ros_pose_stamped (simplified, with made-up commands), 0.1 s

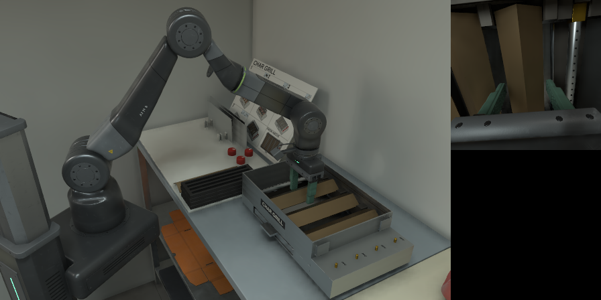R 397 -468 947, 0 0 -100, 51 86 0, 67. Base. Camera -492 -814 1603, 72 49 -48, 55 -83 -2
pose: {position: {x: 0.3971, y: -0.4680, z: 0.9472}, orientation: {x: -0.262, y: -0.965, z: -0.001, w: 0.001}}
gripper: {position: 0.0673}
base: {forward: 0.0000, left: 0.0000, turn_left: 0.000}

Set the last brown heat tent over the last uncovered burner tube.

pose: {position: {x: 0.3974, y: -0.4672, z: 0.9681}, orientation: {x: -0.262, y: -0.965, z: 0.000, w: 0.000}}
base: {forward: 0.0000, left: -0.0001, turn_left: 0.000}
